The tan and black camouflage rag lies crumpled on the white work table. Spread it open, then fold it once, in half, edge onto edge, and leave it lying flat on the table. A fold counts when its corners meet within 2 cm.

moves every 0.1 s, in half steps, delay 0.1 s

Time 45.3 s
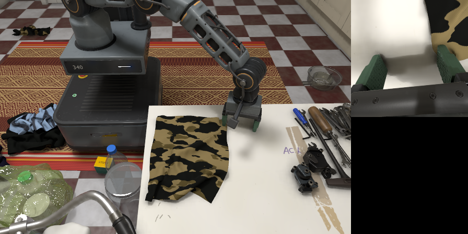C547 R549647375504600498406505534085e484560417

R506506500499554497500
R504506501499550497500
R503506503501532498500
R502502501
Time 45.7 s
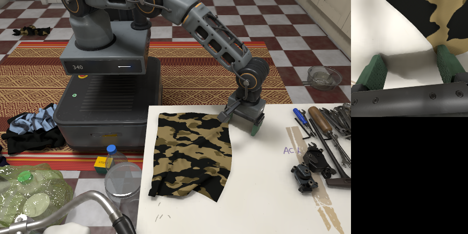C547 R551647375503600497425505567085e485562418

R502484501
R495462502498496499500
R469450514500478500500
R440452524501458503500
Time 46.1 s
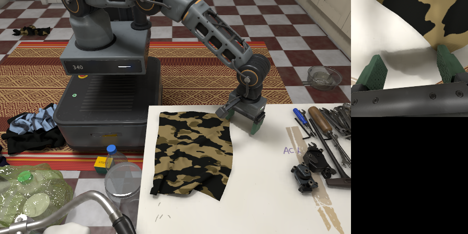C547 R550643375503600497428505570085e484558418

R416458535502444505500
R406468540504436506500
R414476536504440506500
R431484530502452505500
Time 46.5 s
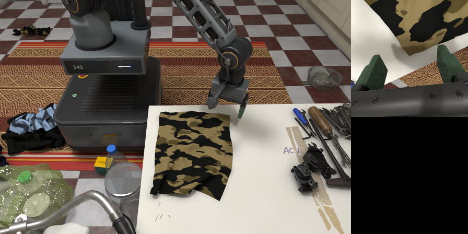C547 R535634382502600499408502539085e476537421

R460492517501472503500
R485498505
hold
hold
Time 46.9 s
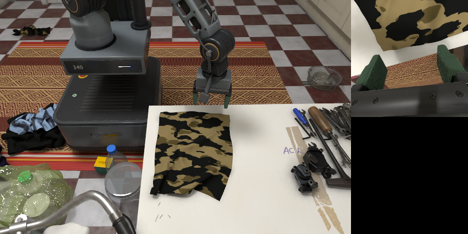C547 R525632385501600500401501517085e471529423

R478510496499496502500
R458520493500492500500
R446536490500490500500
R448550489500490500500
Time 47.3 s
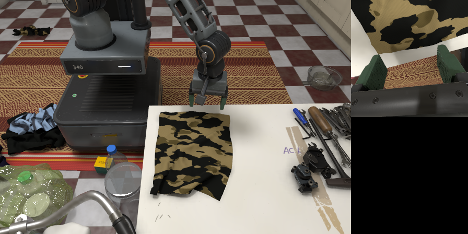C547 R521633385500600500401500514085e470528422

R464558493500492500500
R484558496
R496548500
R500534500
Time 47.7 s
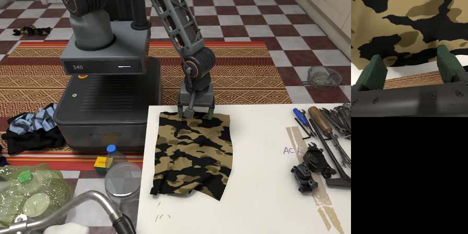C547 R513644383500600500400500508085e470531419

R500516500
R500508500
R500508500500500500500
hold
R499508502
R498508512
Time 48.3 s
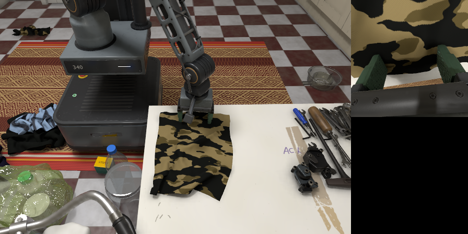C547 R513648383500600500400500508085e471533418

R496508522500498500500
R495508530
R495508530500498500500
R495508519
